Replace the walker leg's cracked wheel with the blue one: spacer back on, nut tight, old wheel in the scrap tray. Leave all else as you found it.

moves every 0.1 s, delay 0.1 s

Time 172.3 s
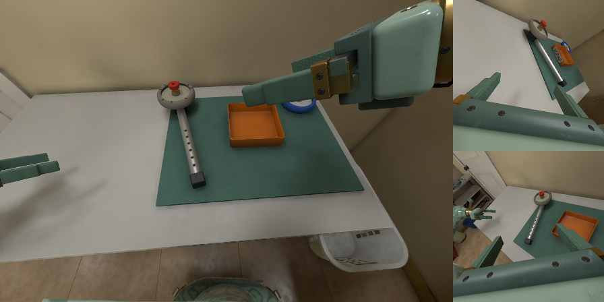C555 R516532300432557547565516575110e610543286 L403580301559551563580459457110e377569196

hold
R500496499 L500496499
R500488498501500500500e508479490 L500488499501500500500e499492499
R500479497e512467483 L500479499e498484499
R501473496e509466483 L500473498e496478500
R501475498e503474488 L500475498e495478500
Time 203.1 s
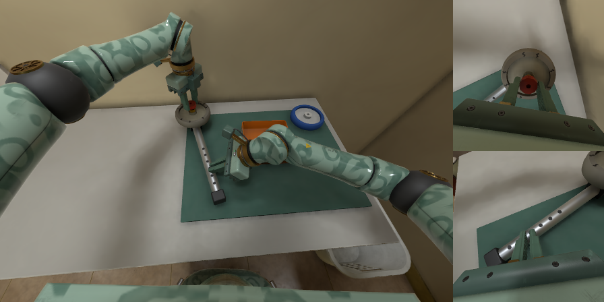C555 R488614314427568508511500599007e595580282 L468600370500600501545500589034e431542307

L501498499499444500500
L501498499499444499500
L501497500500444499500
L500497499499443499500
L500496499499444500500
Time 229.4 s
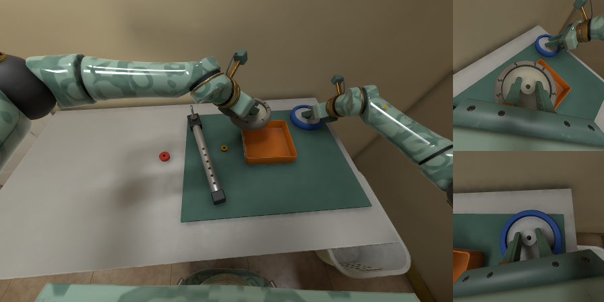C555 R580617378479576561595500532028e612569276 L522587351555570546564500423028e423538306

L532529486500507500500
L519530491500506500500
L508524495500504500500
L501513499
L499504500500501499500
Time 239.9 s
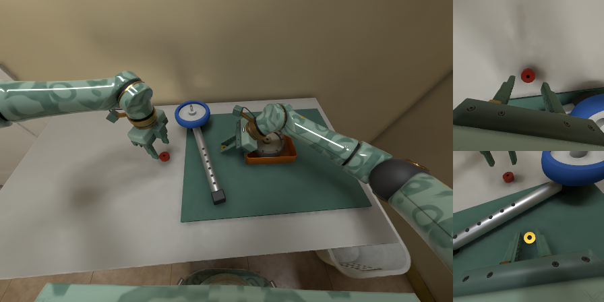C555 R496621339427569501501500600021e587578287 L446614333500600500529500596054e391539291

hold
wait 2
R500488500500501500500
R499475501500503500500
R497460504500509500500e507490504
R494450509500514500500
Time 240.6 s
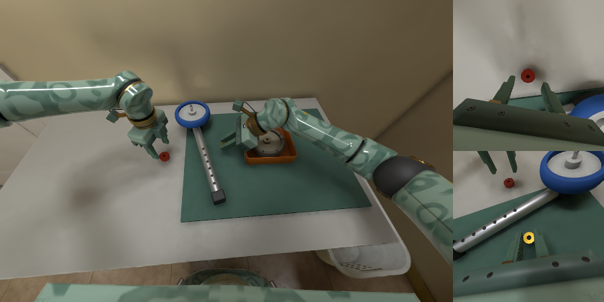C555 R496615339428569503505500600021e588577288 L446614333500600500529500596054e391539291

R487449515500518500500
R480455522500519501500
R472468529500520501500
R467478535501520500500
R462489538501517500500
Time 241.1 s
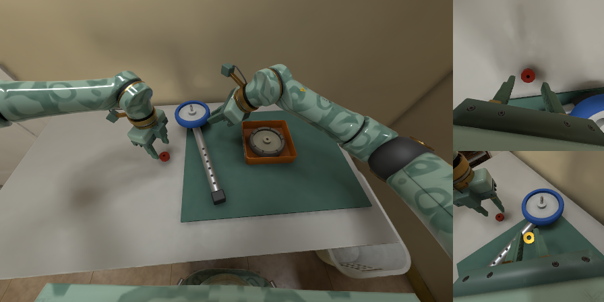C555 R486593350432569526536501593021e584569294 L446614333500600500529500596054e391539291

R460497539501515500500
R463504537501515500500
R469507532501516500500
R481509520501512500500
R492508508501508500500
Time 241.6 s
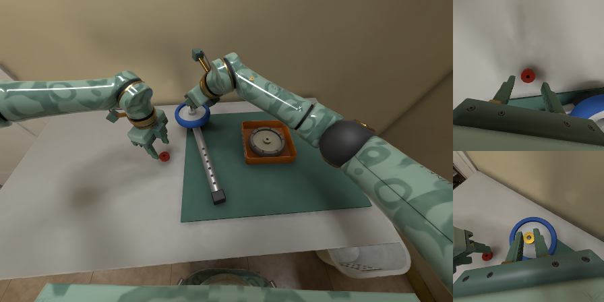C555 R468593368442569543560501580021e558564300 L446614332500600500529500596054e391539291

R499506502
R501502500
hold
hold
R501501499 L500505499500495500500
R501502499 L500511499500489501500
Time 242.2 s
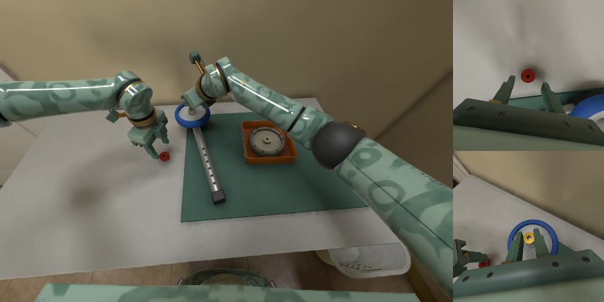C555 R467595370444569546564500577021e554565300 L446614333500600500529500596054e391539291

R500504500 L500516499500485501500
R500505500 L500517498500484500500
R500506499 L500516498500488500500
R500507499 L500514499501494500500
R500507499 L501510500501498500500
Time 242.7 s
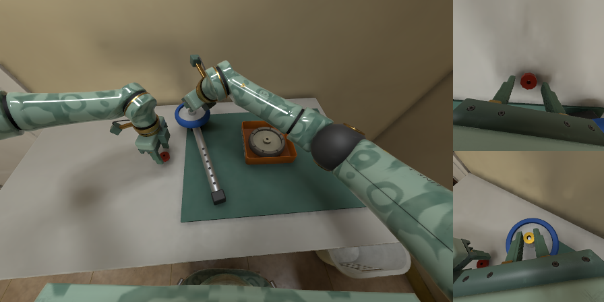C555 R467598370444569546564500577021e554566299 L446621332500600499507501600054e391544291

R500506499 L500506500
R500504499
L500500499
hold
L500499499500500500467
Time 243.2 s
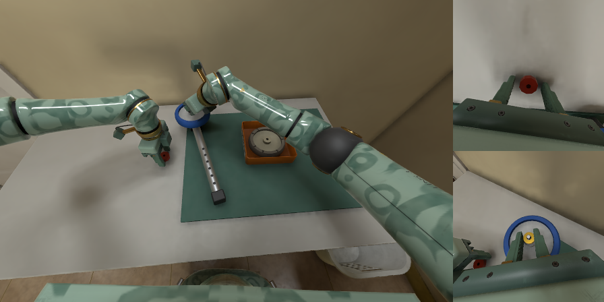C555 R467601370444569546564500577021e554567298 L446625332500600500505500600054e392546291

hold
hold
hold
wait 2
R500502499
R500504499
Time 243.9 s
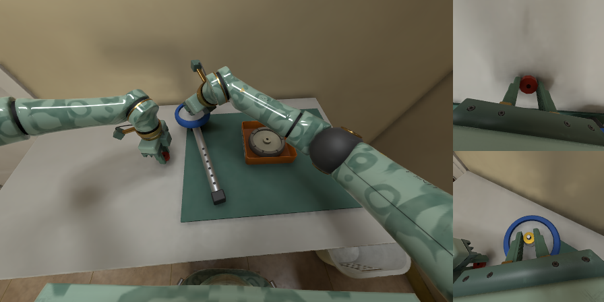C555 R467601370444569546564500577021e554567298 L446625332500600500505500600034e392546291

R500504500
R500502500500500500516
hold
hold
hold
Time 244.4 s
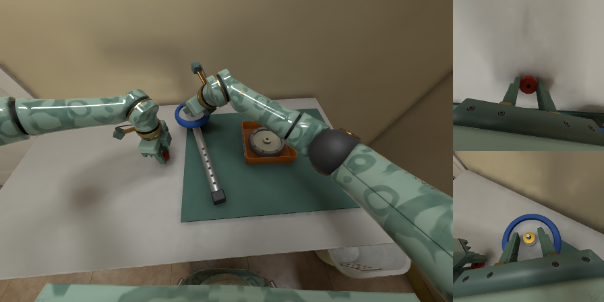C555 R467603370444569546564500577037e553568298 L446625332500600500505500600034e392546291

hold
hold
R500487499 L500487500500499500500
R502475496500498500500 L500473501500497500500
R511473480500495500500 L502458502500492500500
R520480463500492500500 L504449504500489500500
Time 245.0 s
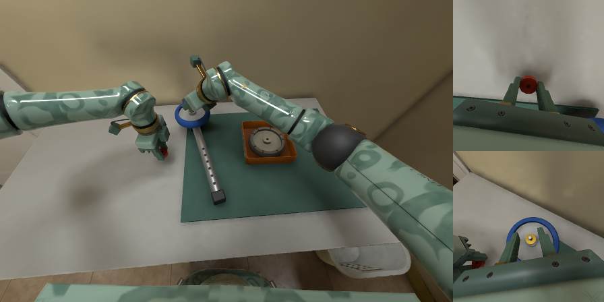C555 R468596368443569545562500578037e555566299 L446618332500600500502500600034e391544290

R527489452500492500500e549512492 L507444511500486500500
R528495448500493501471 L511446517499484501500
R528501448500494501500 L517455527499482501500
R528506449499493500500 L522465535500481500500
R526515451499491500500 L526478543501481500500
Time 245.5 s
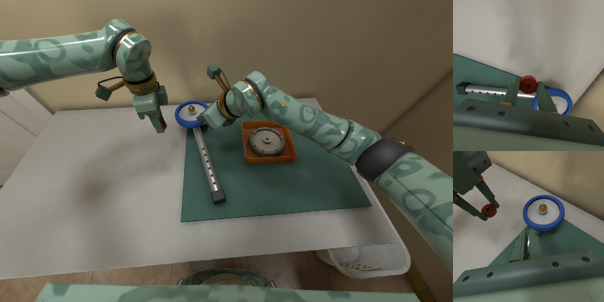C555 R482592344438568539553499585006e578571295 L452592342500600499474501596034e395532294

R523523456499490500500 L528489547501483500500
R515528469500492500500 L530496549501485500500
R508526484500494500500 L529499548501486500500
R502517493500496500500 L523501540502489501500
L516501529502490501500
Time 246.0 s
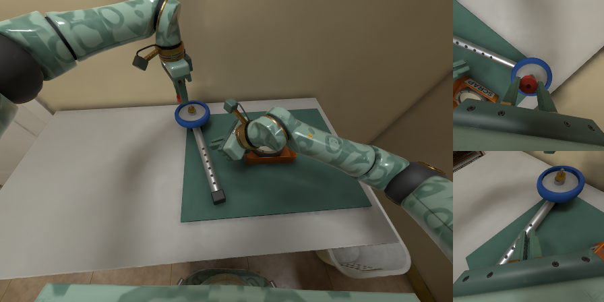C555 R490604328433568530541500591006e592578285 L466587366500600498447502585034e422530306

L508500515502481500500
L503500505501470500500
L500501501501463500500
L500500500500464501500
L499500499500477500500
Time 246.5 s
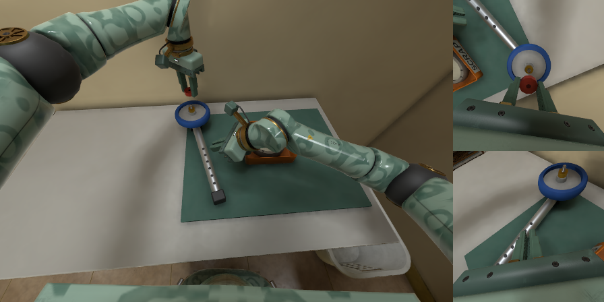C555 R490605328433568530540500592006e593578285 L469588371500600500415500552034e434532308

hold
hold
hold
R492503501
R482508503
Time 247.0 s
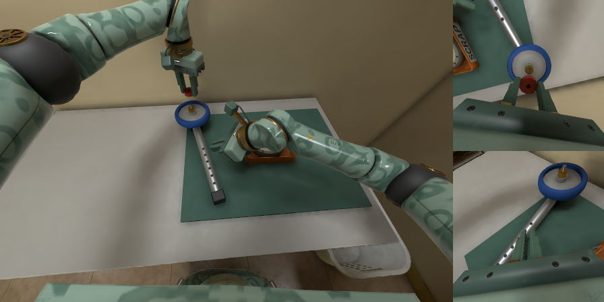C555 R490605328433568530540500592006e593578285 L469588371500600500408500540034e434532308

R473514506
R470517507
R477518504
R488515502500500500500
R496511500
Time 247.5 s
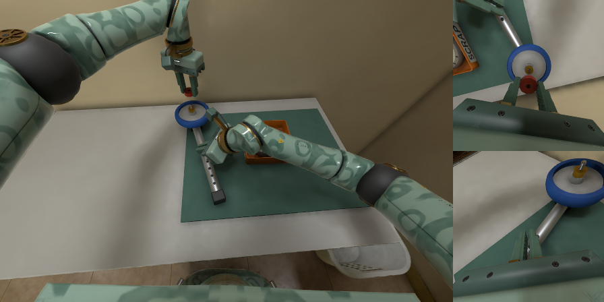C555 R478613331433568529540500592006e581582287 L469588371500600500408500540034e434532308

R499507500
hold
R500503499
hold
hold
L499509498
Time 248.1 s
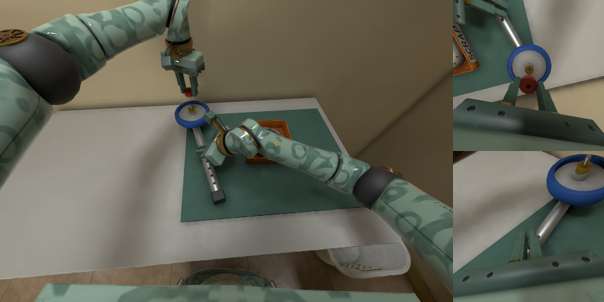C555 R477614331433568530540499592006e580583286 L469588371500600500408500540034e434532308

L498519496
L497523495
L498519496
L499514497
L500508499
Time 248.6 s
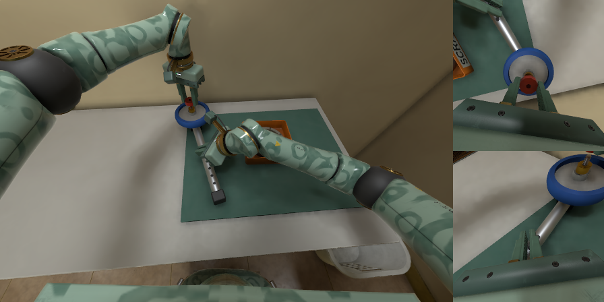C555 R477614331433568530540499592006e580583286 L468597370500600500408500540034e431537308

L500505500
L500504500500503501500
L500503499500522500500
L500501499500543500500
L500500499500555500500
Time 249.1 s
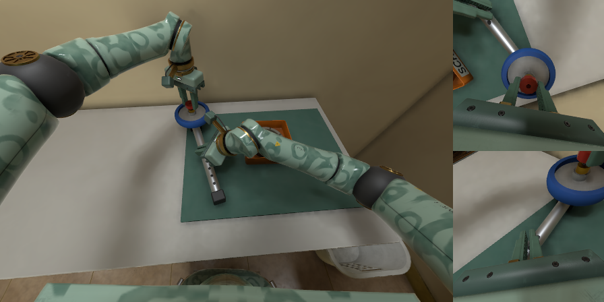C555 R477614331433568530540499592006e580584286 L468599370500600500419500558034e431538308

L501500499500557500500
L501500500500557500500
L501500500500557500500
L500500500500557500500
L500500500500557500500
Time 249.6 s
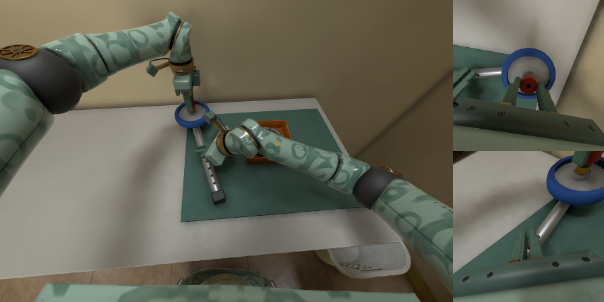C555 R477615331433568530540499592006e580584286 L468599370500600500507500600034e431537308

L500500500500557500500
L501500500500557500500
L501500500500557500500
L501500500500557500500
L500500499499557500500
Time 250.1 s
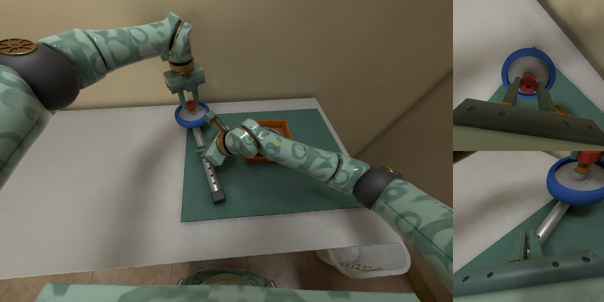C555 R477614331433568530540499592006e580584286 L468599370500600500589500546034e432535308

L500500500499557500500
L500500500499557500500
L500500500499557500500
L500500499499557500500
L500500499499557499500
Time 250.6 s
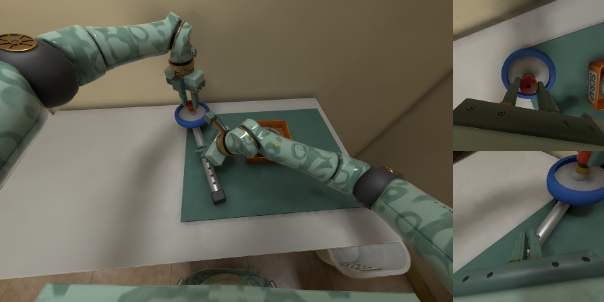C555 R477614331433568530540499592006e580584286 L468599370500600500585500448034e432533308

L500500499499557500500
L500500500499557500500
L500500500499557500500
L500500500499557500500
L500500500499557500500
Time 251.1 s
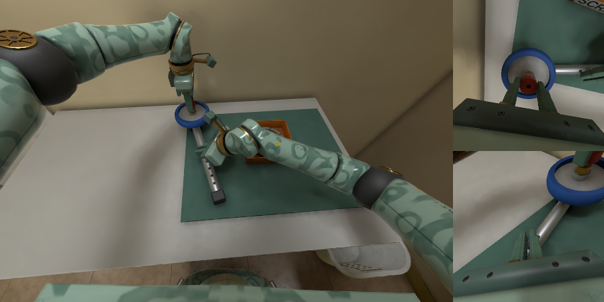C555 R477614331433568530540499592006e580584286 L468600370500600500500500400034e433532308

L500500500499557500500
L500500500499557500500
L500500500499557500500
L500500500499557500500
L500500500499554500500
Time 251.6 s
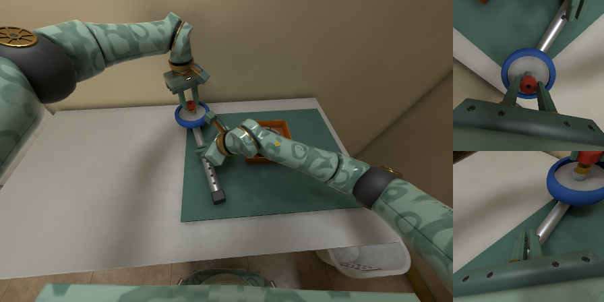C555 R477614331433568530540499592006e580584286 L468600370500600500415500448034e433531308

L500500500499535500500
hold
hold
hold
L500500500500492500512
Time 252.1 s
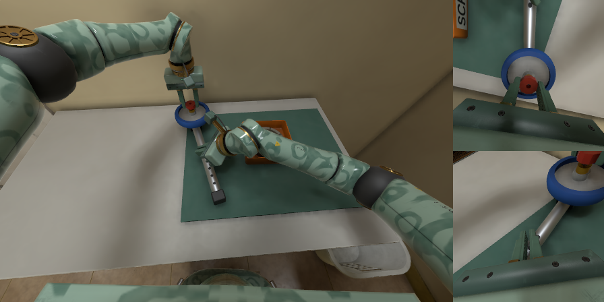C555 R477614331433568530540499592006e580584286 L468600370500600500401500487034e433531308

L500500500500481500500
L500500499500464500500
L500499499500451500500
L500499500500444500500
L500500500500443500500
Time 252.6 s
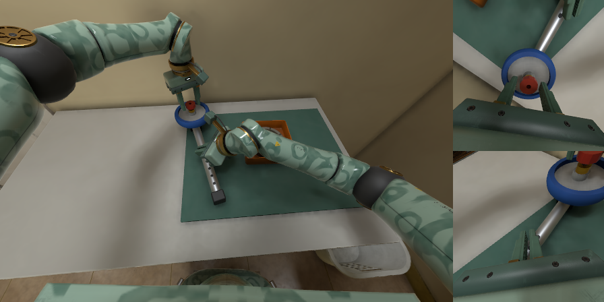C555 R477614331433568530540499592006e580584286 L468599370500600500423500436046e433531308

L500500500500443500500
L499500500500443500500
L500500500500443500500
L500500499500443501500
L500500500500443501500
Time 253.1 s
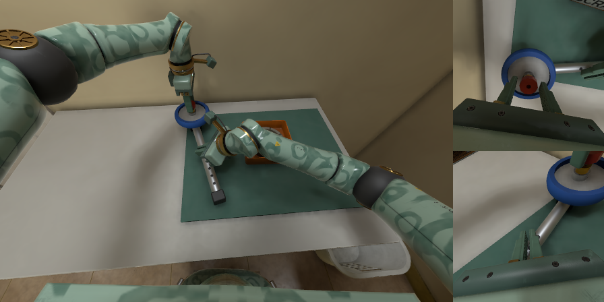C555 R477614331433568530540499592006e580584286 L468600370500600500515500401046e433532308

L500500500501443500500
L500500500501442500500
L500499500500442500500
L500499500500443500500
L500500500500443500500
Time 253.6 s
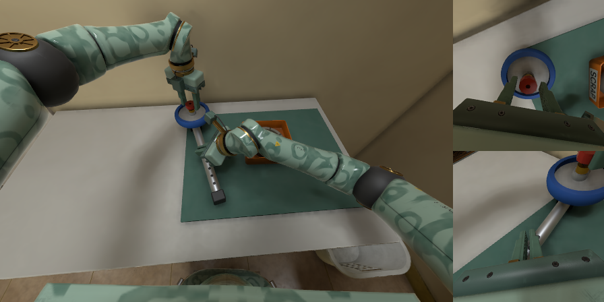C555 R477614331433568530540499592006e580584286 L468600370500600500593500463046e433533308

L499500500500443501500
L500500500500443501500
L500500499501443500500
L500500499501443500500
L500499500500443500500
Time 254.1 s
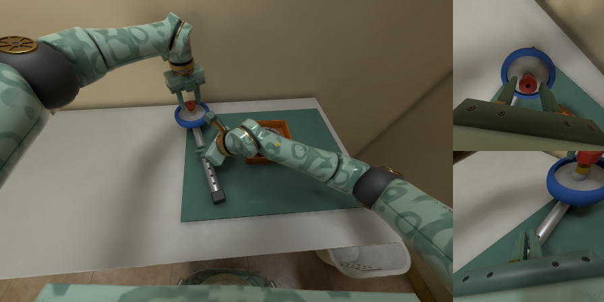C555 R477614331433568530540499592006e580584286 L468600370500600500580500560046e432534308

L501499500500443500500
L500500500500443500500
L499500500500443500500
L500500500500442501500
L501500499500442500500
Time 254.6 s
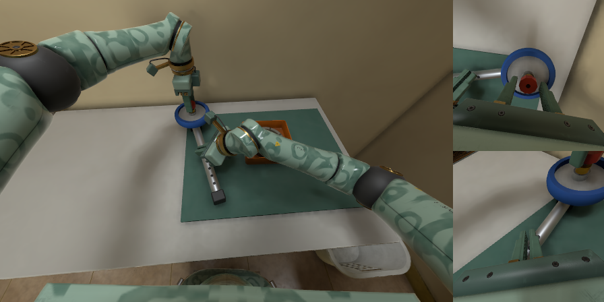C555 R477614331433568530540499592006e580584286 L468600370500600500490500599046e432535308

L500500499500443500500
L499500500500445500500
L500499500500457500500
L501499500500476500476
L500500500500509500500
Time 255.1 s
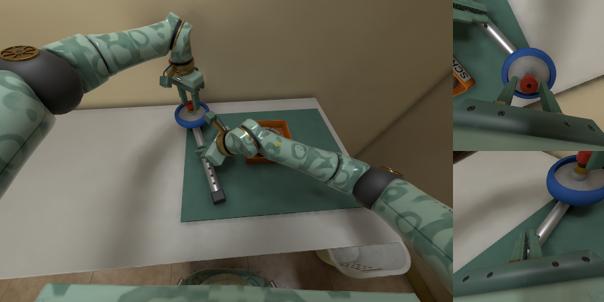C555 R477614331433568530540499592006e580584286 L468600370500600500416500554046e432537308

L500500500500538500500
L500500499500552500500
L500500499500555500500
L500500500500555500500
L500500500500556500500
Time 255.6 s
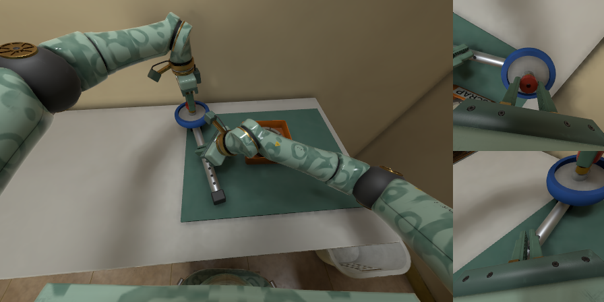C555 R477614331433568530540499592006e580584286 L468600370500600500472500596034e432536308

L500500500500556500500
L500500500500555500500
L500500500500555500500
L500500500499555500500
L500500500499555500500
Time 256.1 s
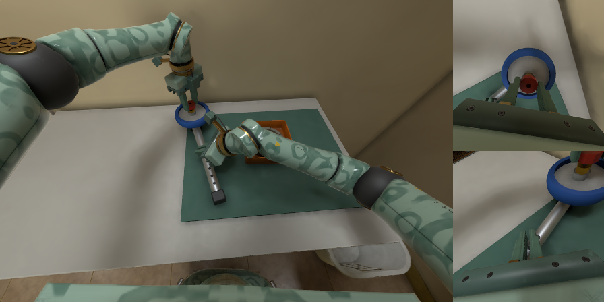C555 R477614331433568530540499592006e580584286 L468600370500600500566500576034e432534308

L500500501500555500500
L500500501500556500500
L500500501500556500500
L500500501500555500500
L500500501500555500500
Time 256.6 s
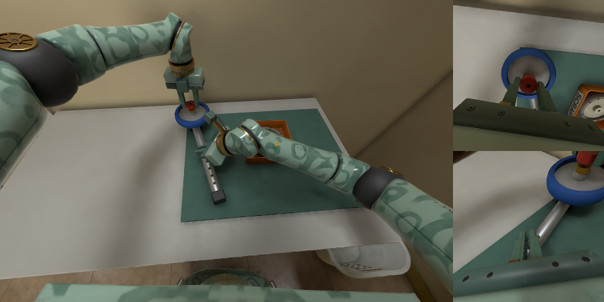C555 R477614331433568530540499592006e580584286 L468600370500600500599500486034e432533308

L500500501500555499500
L500500501499555499500
L501500500500555500500
L501500500500556500500
L501500500499556499500
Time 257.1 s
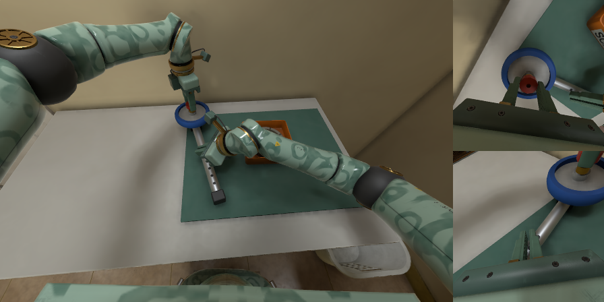C555 R477614331433568530540499592006e580584286 L468600370500600500543500409034e433532308

L501500500499555499500
L501500500499555500500
L501500500499555500500
L501500500499555500500
L500500499499556499500
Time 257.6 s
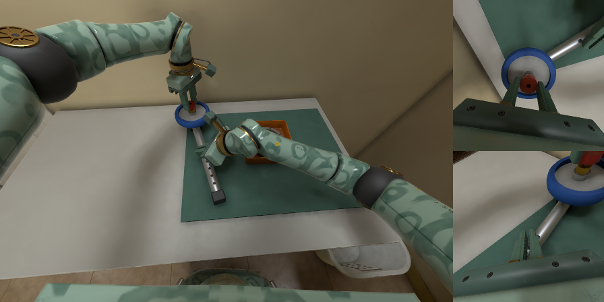C555 R477614331433568530540499592006e580584286 L468600370500600500448500415034e433531308

L500500499499556499500
L500500499499552500500
L501500499500533500500
hold
L500500499499502500500
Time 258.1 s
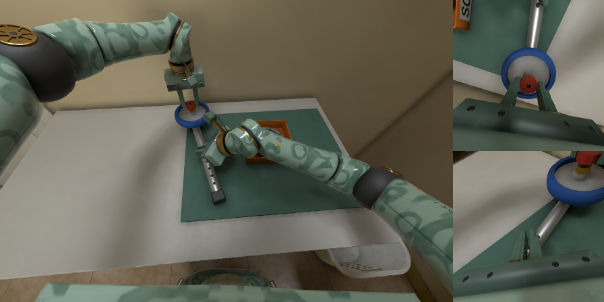C555 R477614331433568530540499592006e580584286 L468600370500600500402501478034e433531308

hold
hold
L501500499500491501512
L501500499500481501500
L500500500500465500500
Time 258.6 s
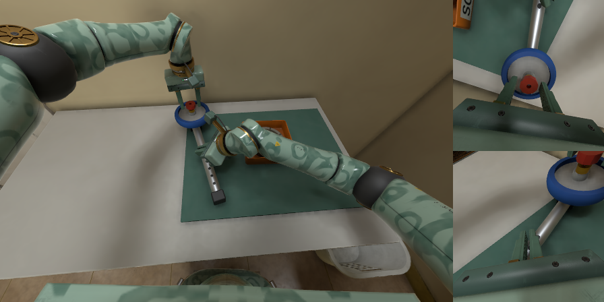C555 R477614331433568530540499592006e580584286 L468600370500600500404500470046e433531308

L499500500500451500500
L499500500500444500500
L500499500500443500500
L500499500500443500500
L500500500501443500500
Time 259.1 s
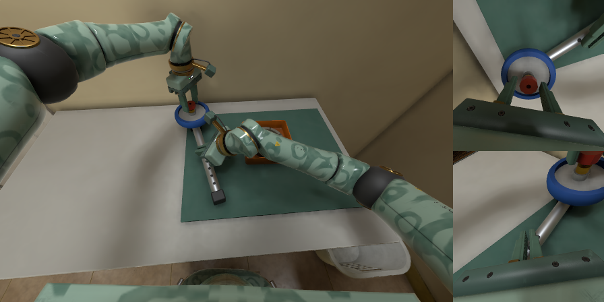C555 R477614331433568530540499592006e580584286 L468600370500600500464500407046e433531308

L500500500501443501500
L500500500500443500500
L500500499500443500500
L499500499500442500500
L500500500500443500500
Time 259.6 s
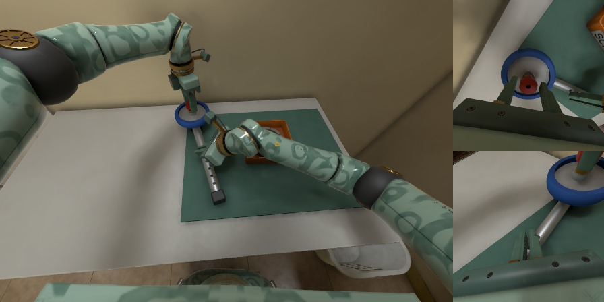C555 R477614331433568530540499592006e580584286 L468600370500600500561500421046e433532308

L500500500500443500500
L500500500500443501500
L500499500501442501500e498505500
L500499500501443501500
L500500500500443500500
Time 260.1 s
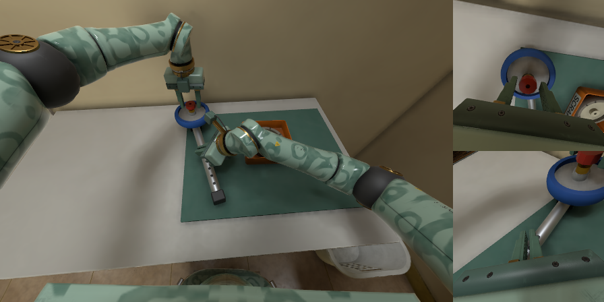C555 R477615331433568530540500592006e580584286 L468600370500600500599500512046e433534308

L500500500500443500500
L500500500500443500500
L499499499501442500500
L500499499500442500500
L500500500500443500500
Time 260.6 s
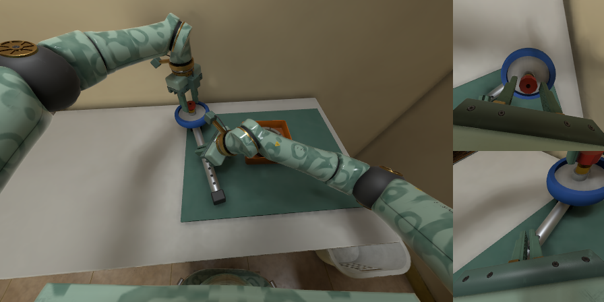C555 R477615331433568530540500592006e580584286 L468600370500600501541499591046e432535308

L501500500500443500500
L500500500500443501500
L500500499500443501500
L500500499500443500500
L500500500500445500500
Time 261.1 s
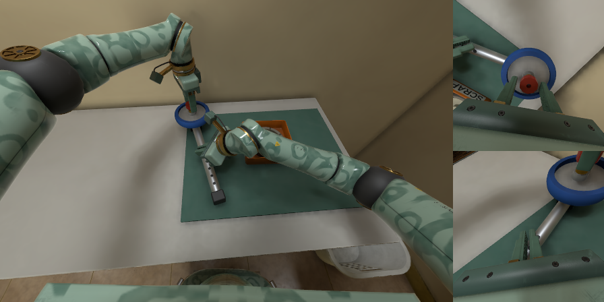C555 R477615331433568530540500592006e580584286 L468600370500600500443500582046e432537308

L500499500500458500500
L501500500500476500475
L499500500500508500500
L500500500500538500500
L500500499500554500500
